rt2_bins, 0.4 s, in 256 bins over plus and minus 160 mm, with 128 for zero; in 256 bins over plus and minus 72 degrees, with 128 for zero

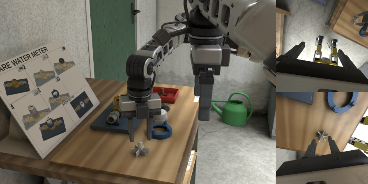R 457 -68 70, 0 0 -100, -96 -27 0, 40. L 313 136 272, 0 0 -100, 0 -100 0, 110. Base. Camera 377 730 526, 10 -92 -37, -99 -10 -1

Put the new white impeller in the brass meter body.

0 129 127 112 128 128 128 163 128 128 128 128 128 128 0 128 128 128
